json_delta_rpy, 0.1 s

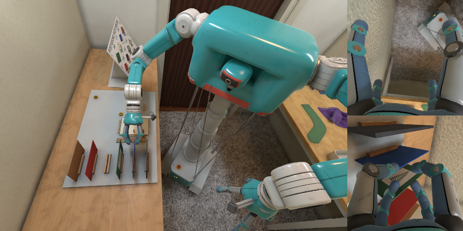R 465 -260 137, 63 43 -64, 77 -33 54, 30, tips 0 -22 123, 21 0 123, 0 21 123, -22 0 123. L 518 179 298, 0 0 -100, 0 -100 0, 126, tips 0 73 123, 73 0 123, 0 -73 123, -73 0 123. Base. Camera 714 -18 793, -57 -20 -79, -48 87 13

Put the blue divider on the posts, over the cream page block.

{"right": {"position": {"x": -0.3, "y": 0.8, "z": -8.0}, "grip": 0.18, "thumb": {"thumb_x": 0.0, "thumb_y": 2.5, "thumb_z": 0.0}, "index": {"index_x": -2.5, "index_y": 0.0, "index_z": 0.0}, "middle": {"middle_x": 0.0, "middle_y": -2.2, "middle_z": -0.1}, "ring": {"ring_x": 2.4, "ring_y": 0.0, "ring_z": 0.0}}}
